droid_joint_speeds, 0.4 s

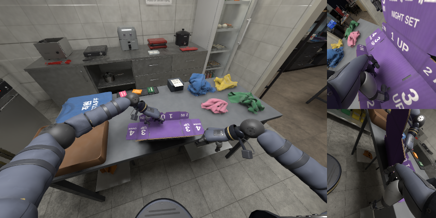R joints 0 62 -9 124 84 -65 -36, 383 -244 887, 2 5 -100, 39 92 5, 61, tips 15 -5 124, 15 99 125, 6 44 75, -10 40 66, -21 39 60. L joints 67 24 -78 73 97 -61 -51, 563 24 864, 0 1 -100, 0 100 1, 33, tips 15 -15 107, 15 -82 110, 6 -44 74, -10 -40 66, -21 -39 60. Torso joints 702. Base. Camera 131 -6 1417, 72 -5 -70, -7 -100 0

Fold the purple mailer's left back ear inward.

[0.39, -0.19, -0.17, -0.53, 0.41, -0.30, -0.78, 0.37, 0.000, 0.000, 0.000, 0.000, 0.000, 0.000, 0.000, 0.000, 0.000, 0.000, 0.000, 0.000, 0.000, 0.000, 0.000, -0.13, -0.25, -0.03, -0.24, -0.12, 0.13, -0.03, 0.69, 0.000, 0.000, 0.000, 0.000, 0.003, -0.001, 0.000, 0.000, 0.000, 0.000, 0.000, 0.000, 0.000, 0.000, 0.000, 0.001, 0.000, 0.000, 0.000]
